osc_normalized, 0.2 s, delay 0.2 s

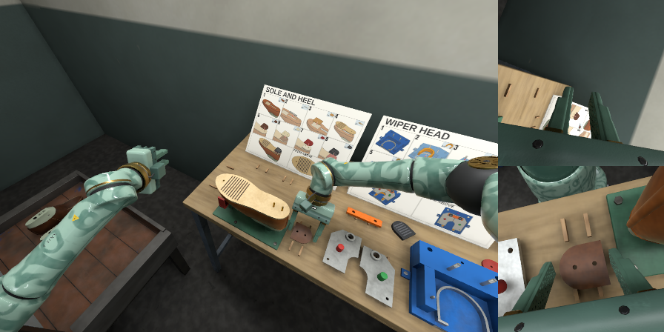R 422 -173 826, -38 21 -90, 49 87 0, 70. L 556 251 1024, 91 -8 -41, 40 -5 91, 22. Base. Head 0 46. Camera 131 0 1424, 70 0 -72, 0 -100 0

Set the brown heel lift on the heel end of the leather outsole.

[-0.001, 0.002, -0.004, 0.000, 0.000, 0.000, -0.28, 0.000, 0.000, 0.000, 0.000, 0.000, 0.000, 0.60, 0.000, 0.000, 0.000, 0.000, 0.000]
